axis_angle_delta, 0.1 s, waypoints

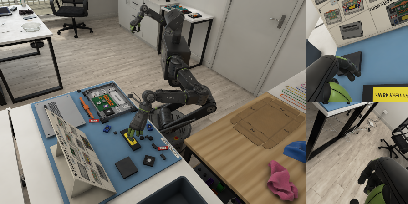R 302 -477 207, 0 0 -100, 76 64 0, 17, tips 17 24 107, 17 70 108, 7 43 74, -10 40 66, -21 39 59. L 312 660 99, 0 -1 -100, -52 -85 1, 61, tips 15 -9 125, 24 -85 126, 6 -84 125, -10 -40 66, -21 -39 60. Base. Camera 333 1417 954, -10 -76 -64, -99 7 7

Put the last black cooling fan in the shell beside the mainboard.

right position: 0.1 -0.1 -0.1; gripper: 1.8; thumb: 0.0 0.0 0.1; index: 0.1 -0.1 0.0; middle: 0.0 -0.1 -0.2; ring: 0.0 0.0 -0.1; little: 0.1 0.0 -0.1
left position: -2.0 3.1 0.0; rotation: 0.04 -0.01 1.00 3.5; thumb: 0.0 0.0 0.0; index: 0.0 -0.1 0.0; middle: 0.0 0.0 0.0; ring: 0.0 0.0 0.0; little: 0.0 0.0 0.0
base: 0.1 0.0 0.0
